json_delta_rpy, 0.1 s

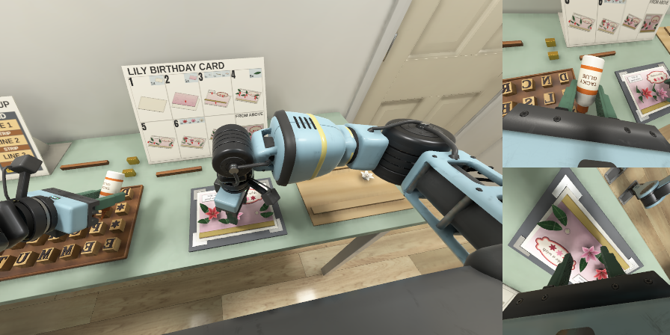R 437 -22 42, 0 0 -100, -87 50 0, 52. L 487 261 109, 67 -33 -66, -43 -90 1, 33. Base. Head -10 49. Camera 199 -13 478, 64 -12 -76, -18 -98 0

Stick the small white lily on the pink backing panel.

{"right": {"position": {"x": 2.7, "y": -22.0, "z": 3.6}, "rotation": {"roll": 0.0, "pitch": -0.1, "yaw": 0.3}}, "left": {"grip": 0.21}}
